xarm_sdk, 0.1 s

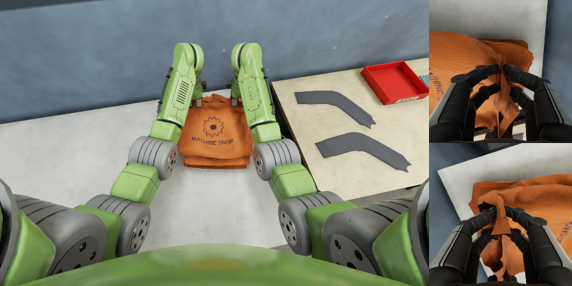R 619 -94 155, 15 0 -99, -99 -1 -15, 0, tips 19 -6 148, 18 9 148, -18 8 148, -18 -8 149. L 617 78 155, 15 0 -99, 99 1 15, 2, tips 18 9 145, 18 -8 145, -18 -8 145, -18 9 145. Base. Head 0 63. Camera 97 0 810, 45 0 -89, 0 -100 0
right.set_servo_cartesian([618.9, -94.1, 155.1, -171.3, 0.1, -89.6])
right.set_gripper_position(0)
right.move_thumb(18.8, -5.8, 148.4)
right.move_index(18.4, 9.4, 148.2)
right.move_middle(-18.4, 8.5, 148.5)
right.move_ring(-18.4, -7.6, 148.7)
left.set_servo_cartesian([617.0, 77.7, 155.1, 171.4, -0.2, 90.4])
left.set_gripper_position(11)
left.move_thumb(18.4, 9.1, 145.1)
left.move_index(18.4, -8.5, 144.9)
left.move_middle(-18.4, -7.7, 145.0)
left.move_ring(-18.4, 9.2, 145.1)
base.move(0.0, 0.0, 0.0)
head.move(0.0, 63.1)

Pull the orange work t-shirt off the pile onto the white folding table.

right.set_servo_cartesian([610.0, -94.1, 163.5, -170.9, 0.0, -89.6])
right.set_gripper_position(3)
right.move_thumb(18.8, 15.8, 136.6)
right.move_index(18.4, -18.7, 132.5)
right.move_middle(-18.4, -20.5, 132.6)
right.move_ring(-18.4, 21.3, 131.9)
left.set_servo_cartesian([610.1, 77.6, 163.5, 171.1, -0.1, 90.4])
left.set_gripper_position(0)
left.move_thumb(18.4, -3.9, 139.0)
left.move_index(18.4, 10.4, 135.6)
left.move_middle(-18.4, 11.6, 134.8)
left.move_ring(-18.4, -9.4, 135.6)
